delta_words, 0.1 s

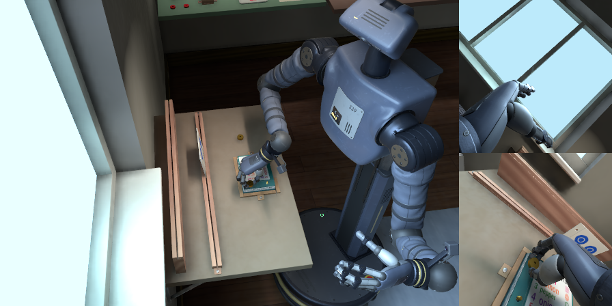R 56 1268 956, 0 100 0, -99 0 -16, 17, tips 12 31 124, 24 61 125, 6 64 125, -10 43 56, -22 42 51. L 263 869 462, -81 -13 58, 54 26 80, 96, tips 15 12 123, 21 -106 124, 4 -106 125, -13 -107 122, -28 -104 102. Camera 1313, -1 75 66, 100 2 0

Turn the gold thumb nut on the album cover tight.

R left 1 up 1 tipaway 0 close 15t509521492i498493497m500488495r500500500l500500500 L left 1 away 1
